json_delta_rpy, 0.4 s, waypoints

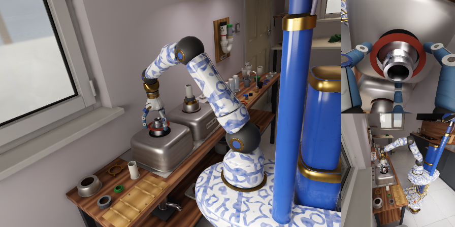R 490 -217 168, 1 0 -100, 84 -54 0, 107, tips 0 -62 147, 52 30 147, -54 31 147. Base. Camera -7 677 688, 39 -82 -42, -92 -36 -14

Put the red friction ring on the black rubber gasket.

{"arm": {"position": {"x": 0.4, "y": 0.1, "z": -29.0}, "rotation": {"roll": 0.0, "pitch": -0.1, "yaw": 0.0}, "grip": 0.65, "thumb": {"thumb_x": 0.0, "thumb_y": 3.7, "thumb_z": 0.2}, "index": {"index_x": -3.6, "index_y": -2.7, "index_z": 0.3}, "middle": {"middle_x": 4.5, "middle_y": -3.1, "middle_z": 0.7}}, "base": {"forward": 0.2, "left": -0.2, "turn_left": 0.0}}
